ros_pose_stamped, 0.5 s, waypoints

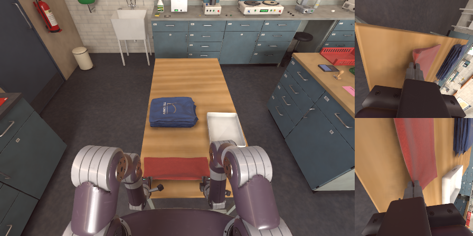R 384 -154 828, 69 7 -72, 72 -1 70, 6. L 384 158 826, 71 -7 -70, 71 5 71, 4. Base. Head 0 48. Camera 22 0 1757, 67 0 -74, 0 -100 0
right_pose: {position: {x: 0.3842, y: -0.1545, z: 0.8278}, orientation: {x: 0.647, y: 0.663, z: 0.290, w: 0.241}}
right_gripper: {position: 0.0056}
left_pose: {position: {x: 0.3837, y: 0.1577, z: 0.8257}, orientation: {x: 0.646, y: 0.659, z: 0.242, w: 0.299}}
left_gripper: {position: 0.0041}
base: {forward: 0.0000, left: 0.0000, turn_left: 0.000}
head: {pan: 0.001, tilt: 0.838}

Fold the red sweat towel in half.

right_pose: {position: {x: 0.3792, y: -0.1545, z: 0.8314}, orientation: {x: 0.646, y: 0.662, z: 0.293, w: 0.244}}
right_gripper: {position: 0.0323}
left_pose: {position: {x: 0.3795, y: 0.1577, z: 0.8294}, orientation: {x: 0.645, y: 0.658, z: 0.244, w: 0.302}}
left_gripper: {position: 0.0331}
